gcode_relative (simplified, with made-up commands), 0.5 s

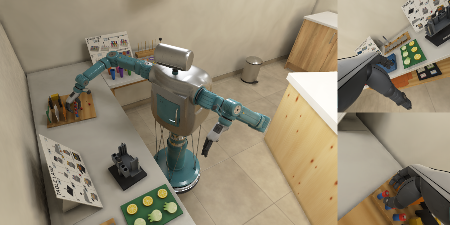R 493 -564 100, 0 0 -100, 98 -21 0, 35, tips 15 22 124, 24 72 126, 6 72 125. L 309 420 302, 0 0 -100, -100 0 0, 96, tips 15 12 123, 21 -106 124, 4 -106 125. Base. Camera 992 698 1129, -59 -47 -66, -65 76 3

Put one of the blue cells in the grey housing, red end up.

T1 G91 G1 X0.5 Y0.5 Z-24.8 A0.0 B0.0 C0.0 S20.4
T1 M100 (thumb) 0.2 2.7 0.0
T1 M100 (index) 0.0 -8.5 0.1
T1 M100 (middle) 0.0 -5.3 0.0
